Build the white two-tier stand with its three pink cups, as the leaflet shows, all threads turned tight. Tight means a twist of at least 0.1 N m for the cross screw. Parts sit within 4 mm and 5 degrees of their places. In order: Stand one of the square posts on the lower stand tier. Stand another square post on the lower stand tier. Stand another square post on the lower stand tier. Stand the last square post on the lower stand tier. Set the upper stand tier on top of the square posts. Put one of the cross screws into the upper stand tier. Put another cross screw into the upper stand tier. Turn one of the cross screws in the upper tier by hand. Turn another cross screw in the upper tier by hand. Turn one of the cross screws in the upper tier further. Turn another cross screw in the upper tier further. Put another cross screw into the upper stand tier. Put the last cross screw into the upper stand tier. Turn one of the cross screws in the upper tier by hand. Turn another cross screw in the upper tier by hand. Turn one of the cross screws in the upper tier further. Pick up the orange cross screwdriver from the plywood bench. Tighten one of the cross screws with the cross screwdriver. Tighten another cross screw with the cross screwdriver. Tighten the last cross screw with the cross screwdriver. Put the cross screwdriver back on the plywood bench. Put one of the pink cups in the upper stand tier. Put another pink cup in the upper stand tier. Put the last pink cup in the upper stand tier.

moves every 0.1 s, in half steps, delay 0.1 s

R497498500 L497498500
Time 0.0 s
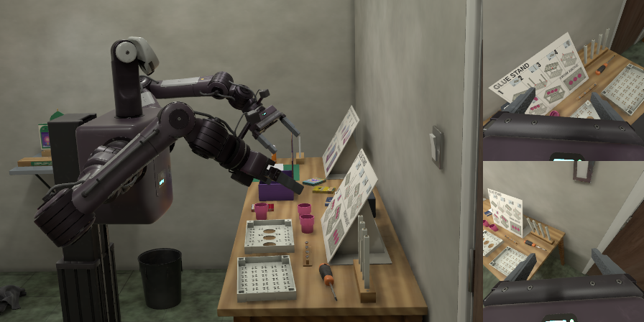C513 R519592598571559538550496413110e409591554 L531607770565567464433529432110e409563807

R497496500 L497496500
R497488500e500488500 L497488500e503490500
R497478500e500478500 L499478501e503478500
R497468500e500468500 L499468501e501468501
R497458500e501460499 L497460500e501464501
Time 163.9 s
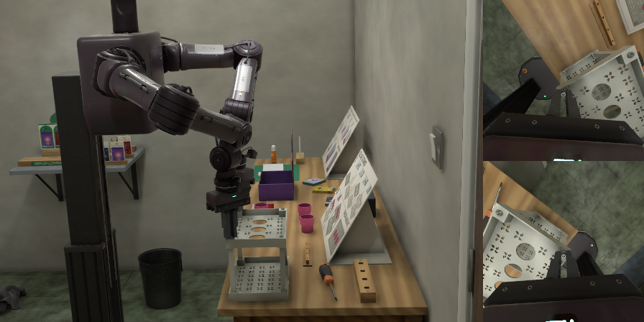C513 R485646665500600500420500440009e459549603 L489646724500600500574501433009e501536785

R499498501500516500500 L499498501499516499500
R499500501500510500500 L499500501499510499500
hold
hold
R499498501500500500511 L499498501500500500512
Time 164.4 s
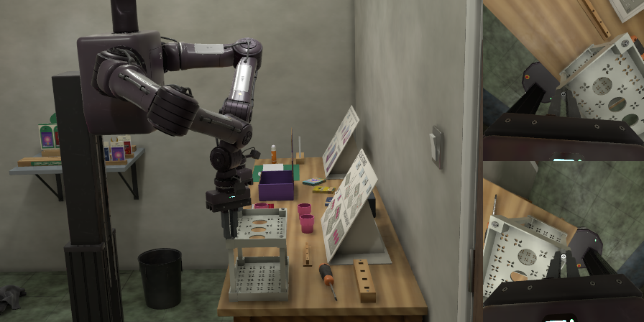C513 R485646665500600500411500454010e459549602 L489646724500600500562500422009e501535785

hold
hold
hold
R497500503
L497500503
hold
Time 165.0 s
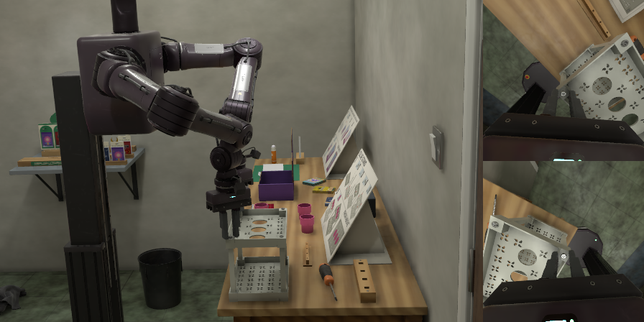C513 R485646665500600500411500454021e459549602 L489646724500600500562500422021e501535784

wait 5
R499496501 L499496501
R499484501 L499484501
R500470503 L500472503e500478503
R510464502 L508462509499508496500
R528466501500500500506e517476506 L519458518498516489500
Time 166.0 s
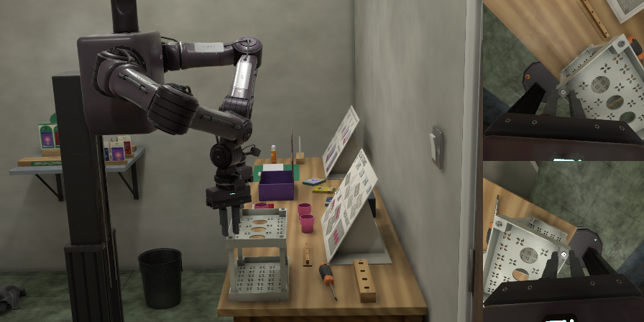C513 R485644665500600500411500454021e459548602 L489644724500600500562500422021e501533785

R558480498e528480515 L530466524498522483500
R584492497500500500510e533488521 L537476529497526481500
R598498497 L540482531498530480500
R602500496499498499505 L540482531500530479500
R601502495499486499500 L538482530501528477500
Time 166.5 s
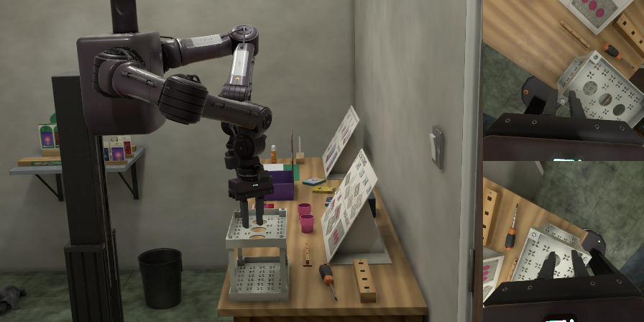C513 R503638664500600500411500454031e466544606 L498635730515599496543490410021e499524793

R596504496500468500503 L537480529501528477500
R581514496501440499500 L537480529502528479500
R562522497500414497500e536492545 L537480529504528478500e481502547
R545524496499404499500e532488541 L537482529505526476500e479518557
R537522499499402499504e528492539 L535482530505526476500e475520558
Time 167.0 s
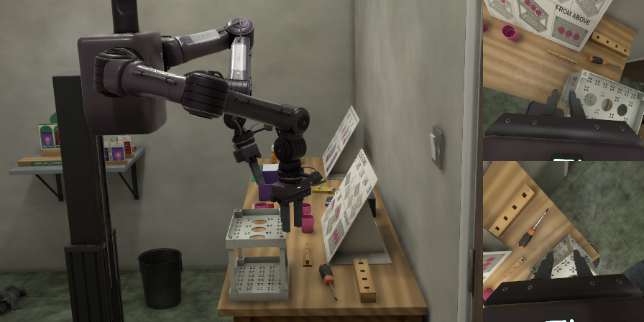C513 R527642663500600500439500421039e477543618 L509630738533594492514486402021e494520804

R527526500501400499500e524496535 L537480531507526478500e470518560
R523524498501400499500 L537480529508526476500e466518558
R520524498499400499500 L537480529508526476500e463520558
R517526498499400499503 L536480527508524476500e464520555
R517524498500400500500 L532482523508520479500e461520546
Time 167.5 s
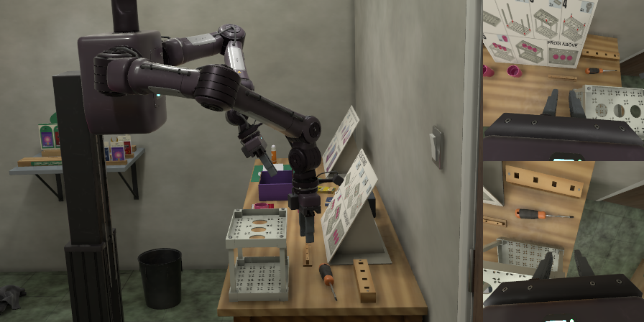C513 R536649662500600500529500404043e483541627 L520625746550585487487493401021e485525821

R517524498500402500500 L525486518508516485500e470520535
R516526499500402500500e514518533 L512490510505508490500e481516523
R514524498500402500500e507526526 Le494508508
R513524496500410500500e505526526
R513518496501426499503e506520524
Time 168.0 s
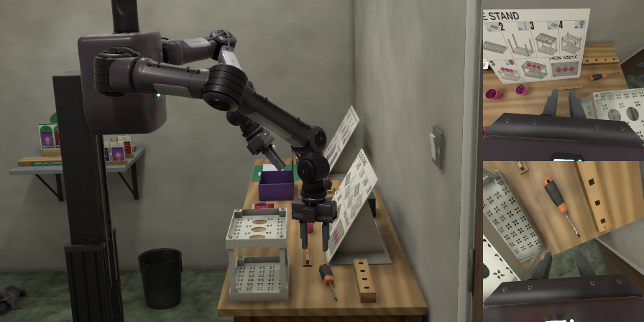C513 R541656662500600499594500467046e486542635 L525622750559580485476500403021e478529829

R504510499500456500500
L497500500
hold
R497498500501500499500
hold
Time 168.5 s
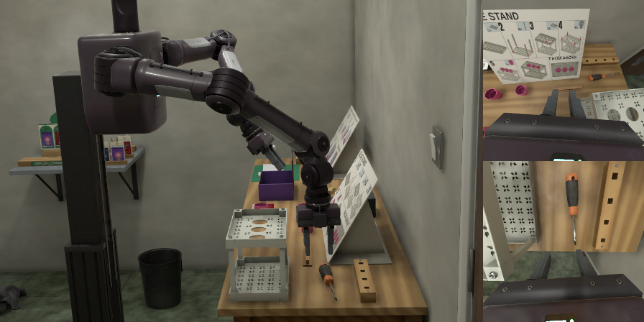C513 R543659662500600499600500502049e487544638 L525622750559580485476500403021e478529829

L499498499
hold
hold
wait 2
R496498498
R494498497 L496498496
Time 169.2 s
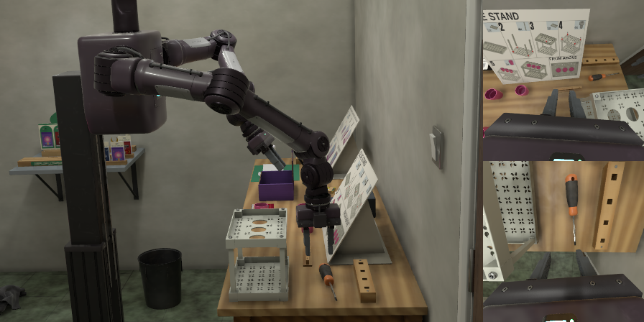C513 R543659662500600500600499502049e487544637 L525622750559580485476500403021e478529829

hold
hold
hold
hold
B506506500
B517517500
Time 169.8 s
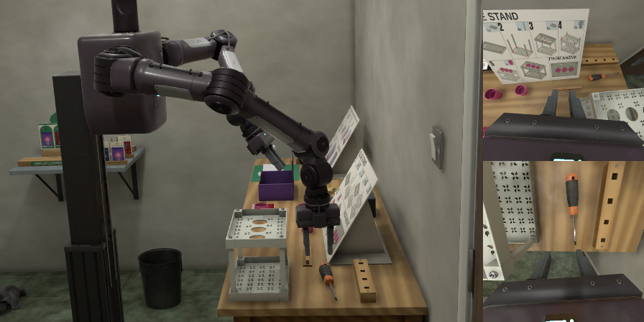C513 R543659662501600500600499502049e487544637 L525622750559580485476500403021e479529829

R501498501 B527527500
B532533500
B533534500
B530530500
B521521500
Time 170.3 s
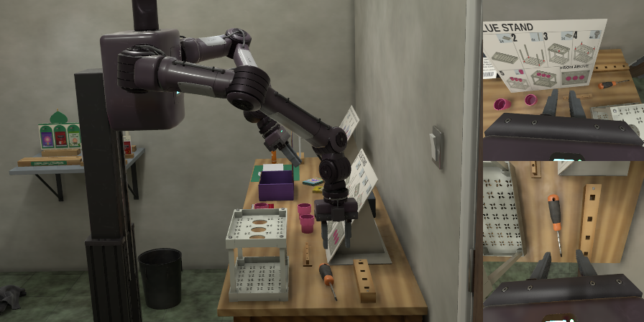C513 R558659675500600500600500502049e502544651 L541623763558580485476500403021e493529842

B509509500
hold
hold
R496498498500500500500
hold
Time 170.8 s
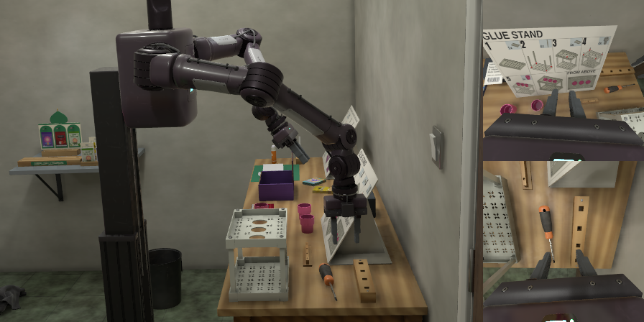C513 R563658678501600500600499502049e507543653 L545621767559579485475500403021e500529846

hold
hold
hold
hold
hold
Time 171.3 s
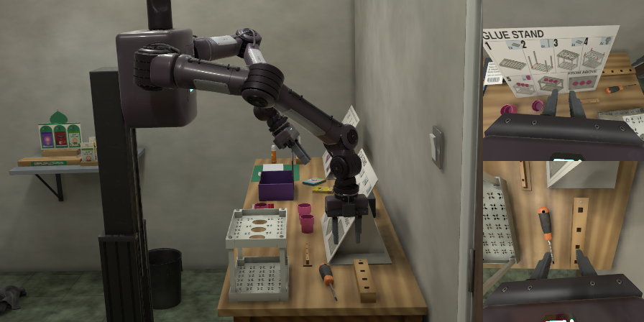C513 R564659680500600500600500502049e508544655 L547622768558580485476500403021e499529847

R490508498
R484522501
R473540503
R460556504
R455562501
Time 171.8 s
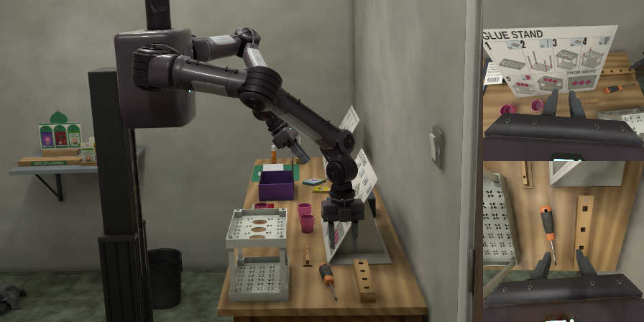C513 R561664680500600500600500502049e507547655 L546622768559580485476500403021e500529846

R456560499
R466544501
R479528500
R489512500
hold
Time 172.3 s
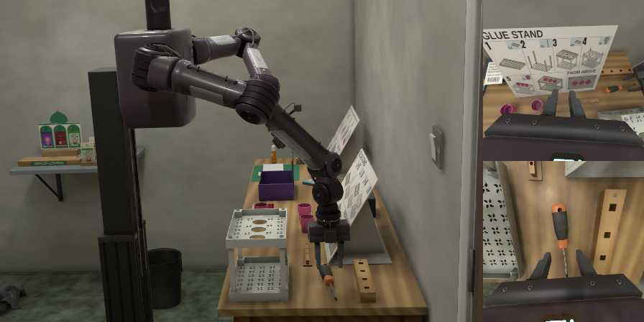C513 R552678680500600500600500502049e505554654 L546622767559580485476500403021e500529846

hold
hold
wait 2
R500498500
hold
hold
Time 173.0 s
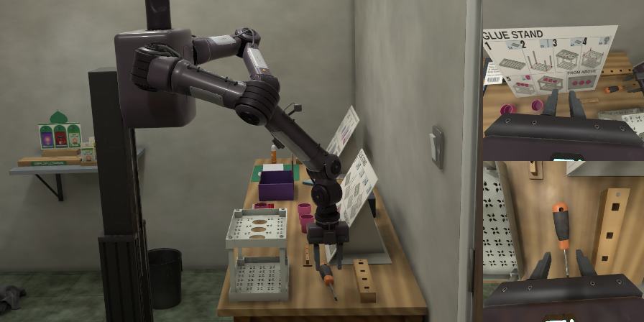C513 R551678680500600500600500502049e505555654 L546622768559580485476500403021e500529846

hold
R497512506501498499493 L495500491499514501503e484512515
R500526511501496499487 L491502484496526501506e469518528
R497538514 L488504481494534500500e465518530
R498540513500498500500 L487504480493538498510e462522529
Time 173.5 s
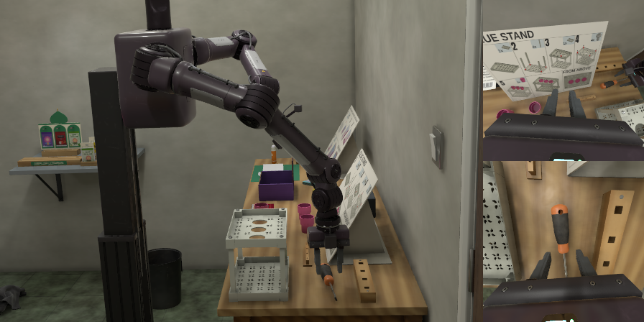C513 R552681682501600500600499504049e505557657 L546622766556580479467499406021e496531850

R498536507 L490502480493538495500e466520525
R499528501500500500464 L490502480493536495505
R497516497 L487504477493536495500
L488502475492538494504
R499504499 L488502475490536492500e485516508
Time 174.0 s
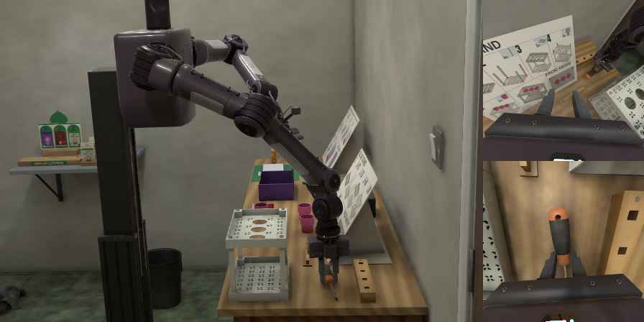C513 R552689684500600500600500504025e504564664 L542624760546576453433495426038e488535856

L490502477490536492503e488516508
L488502478489536491500
L490502480488534490504
L488502478489534488500
L487500477488534487503
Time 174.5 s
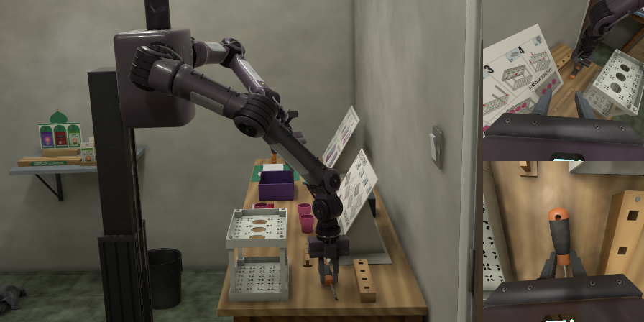C513 R552689684500600500600500504025e504564664 L540625754533566433412495453045e485538857

L487500480486530488500
L488500484488526490500
L493500490495516494500
R497502497
R497492497
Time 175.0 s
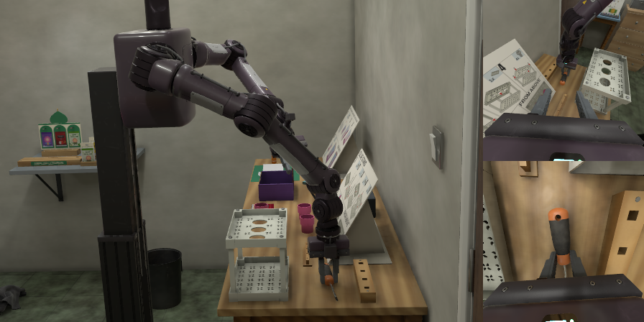C513 R552689684500600500600500504025e504564664 L537625750522558421403500474048e487540856

R499476499
R499450501
R492430510504498502500
R489426532514494503500
R485430557521492505500
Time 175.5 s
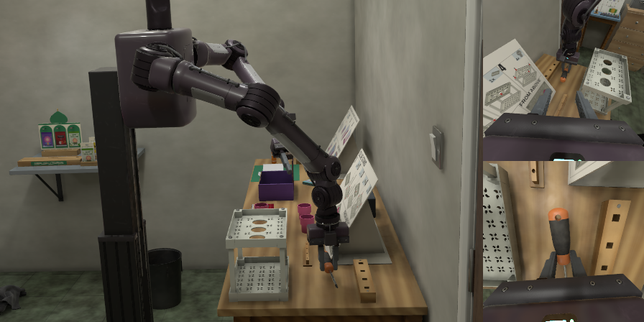C513 R552678686500600503600500506025e505557657 L538625750522558421404500474048e487540856

R483434573525490507500
R484436580525488507500
R482438581528488507500
R482438581529490506500
R484436580530490503500
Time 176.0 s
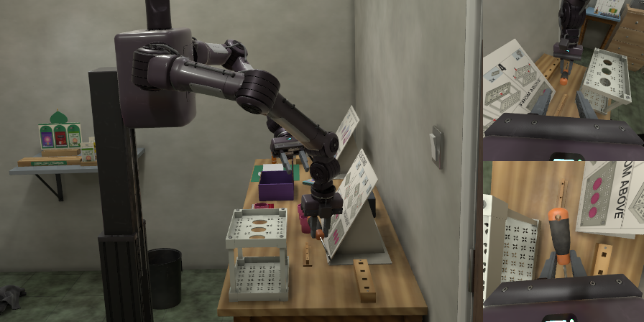C513 R547661706493596526599503516025e505547651 L538625750522558421404500474048e487540856

R482438578528490504500
R483440576528490504500
R486444567525490501500
R489460548518494502500
R492476529513496502500
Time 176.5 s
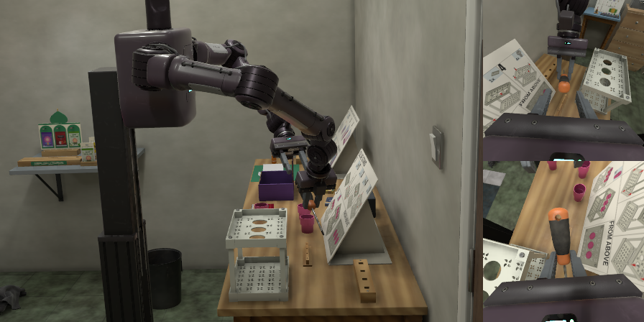C513 R544645727487587548597500526025e505544648 L538625750522558421404500474048e487540856

R494488514
hold
hold
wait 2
L498504491501498499500
L498512480
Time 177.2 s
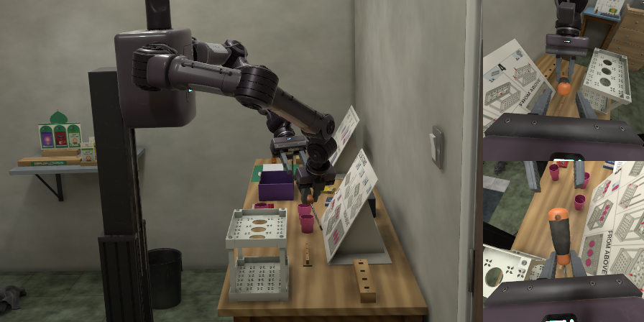C513 R543643730486585551596500527025e505545648 L538625750522558421404500474048e487540856

L501518472501498499500
L504522469
L504522466501498499500
L506520468
L504516475e530510473
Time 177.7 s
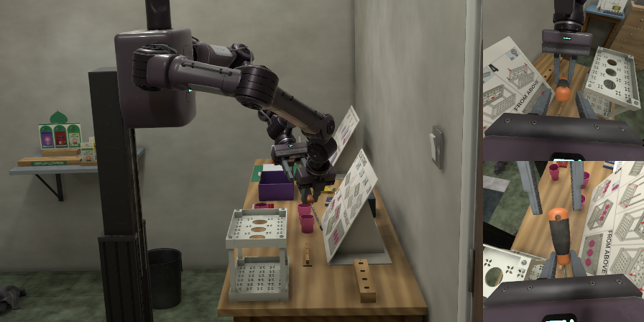C513 R543643730486585551596500527025e505545648 L539630743524559422404502472048e493544851

L502512482
L500506489
hold
hold
L497498500500500500460
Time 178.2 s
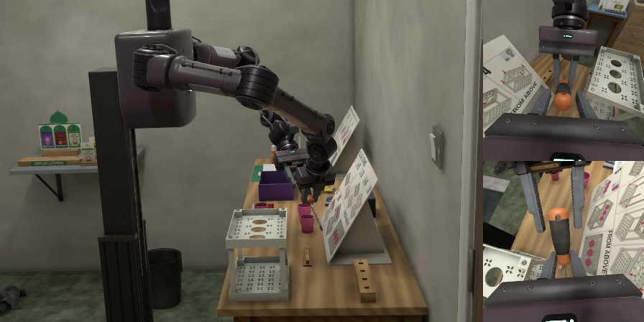C513 R543643730486585551596500527025e505545648 L540633739524559423404502472048e497546847

L497498500500500500460
L499498499500500500460
hold
L497500500500500500466
hold
L496498498
hold
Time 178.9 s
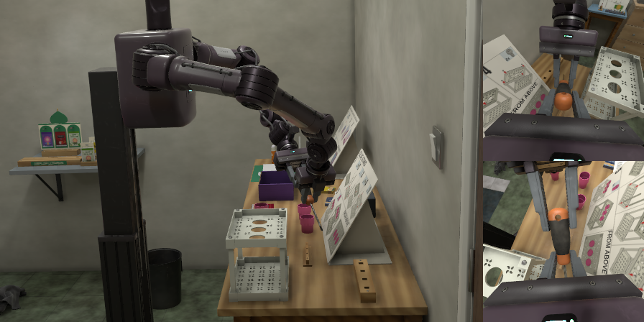C513 R543643730486585551596500527025e505545648 L540633739524559423404502471031e497546847

hold
hold
hold
R499498499500500500516
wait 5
R496494496
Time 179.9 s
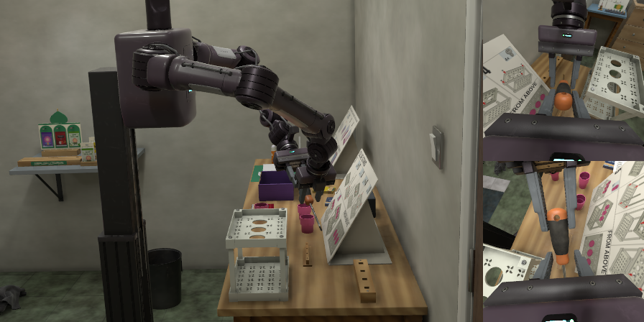C513 R544643730486585551596500527041e505545649 L540633739524559423404501472031e497546847

R498486491
R501474483
R502462476
R502460476
R504470480
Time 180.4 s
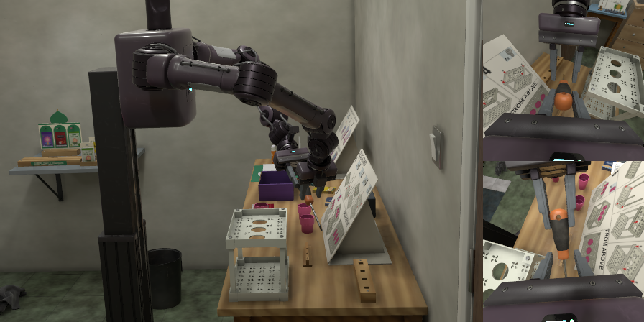C513 R544638727486585551596500527041e504541645 L540633739524559423404501472031e497545847

R499482487
hold
hold
hold
hold
R497498500499514496500 L501492510499490514500
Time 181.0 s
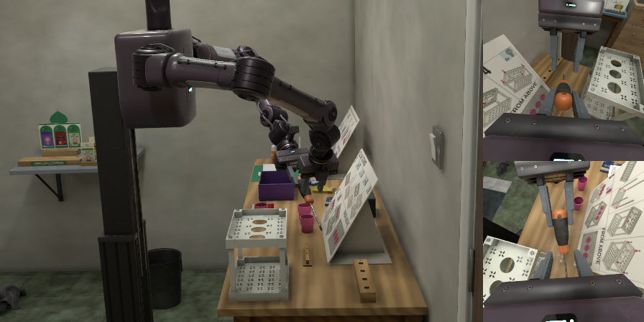C513 R545633724486585551596500527041e503539643 L540633739524559423404501471031e497545847

R497498500497526494500 L506484522501476531500
R494498500497532494500 L513474532504464545500
R494498500499534493500 L515470537503456554500
R494496500499536493500 L517470542503450557500
R494498500500536494497 L517470542505448558500
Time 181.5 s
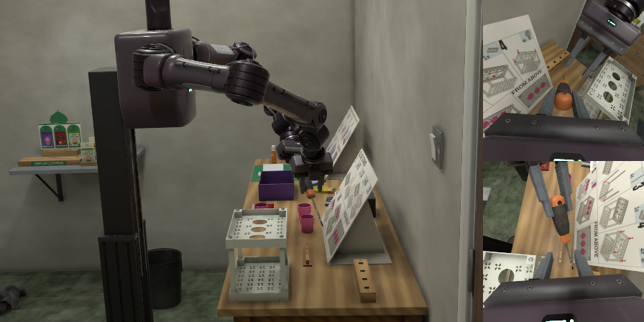C513 R545633724502586551600496504041e498541637 L543629746522568430419473448031e494541851

R497498500503536492500 L518468543506444554500
R497496500503536492500 L518468543508442553500e504474499
R494496500505534493500 L517468542508440550500e513474493
R494496500506534492500 L517468542508440547500
R496496498508534490500 L517468542508438544500
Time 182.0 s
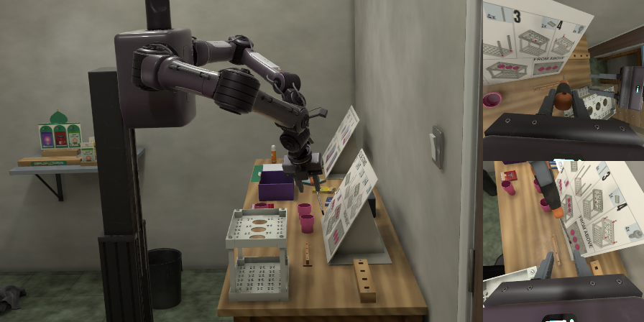C513 R544633724524584549595490471038e492545630 L548621758518582445478449417031e493535852

R494494500508534490500 L517468542509436543500
R494496500509534492500 L518468543511434542500
R496498498510534491497 L517466542513432537500
R496496498512532489500 L517466542513430535500e521478481
R493494498513532491500 L517468542513430532500e521474481
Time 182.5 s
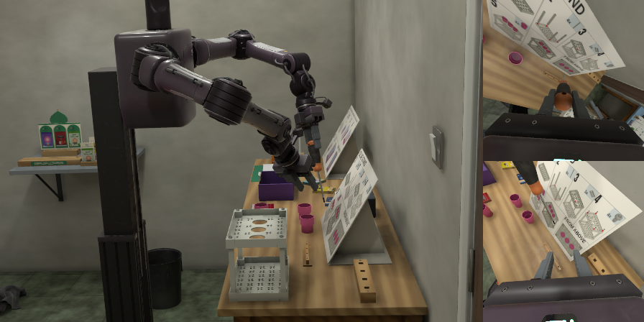C513 R543632724546577543579486441038e487550626 L553612770512592462549462422031e496531850

R493494498513532491500 L515468543514430528500
R494494500515532489500e491522502 L515466543516428526500
R494494500516530488500 L515466543516428523500e524462470
R494494500516530488500 L517466542518428519500e523440463
R493494498518530487500 L515466543518426516500e519430458
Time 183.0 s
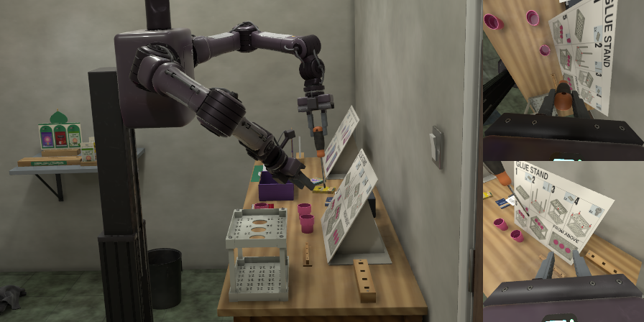C513 R543631724563568537559489420035e483556625 L558604781506598479592487463031e500523845

R493494498519528488500 L517466542518428514500e517438457
R494494497519526488500 L513470535517440509500e515450460
R496494498516522488500 L507478526514454506500e513468467
R496496498509514492500 L504488516508474503500
hold
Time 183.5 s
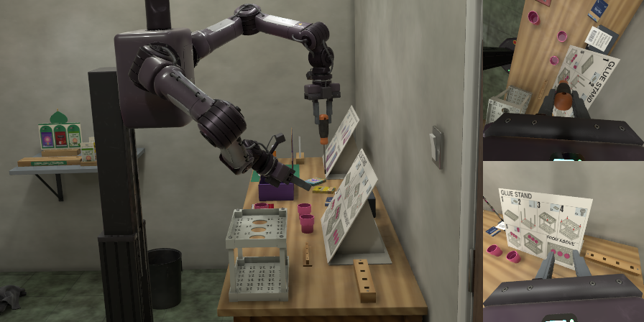C513 R541629724579554528533499406035e484563629 L562596793500600499596501528031e503508836

L497498500
hold
hold
B494496493
B483489480
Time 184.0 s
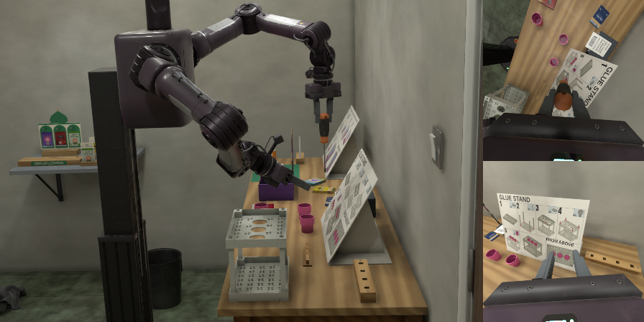C513 R541629724581553526531500405035e485564631 L563595793499600500595501532031e504508835

B472482466
B462476454
B454471445
B450468440
B449468439
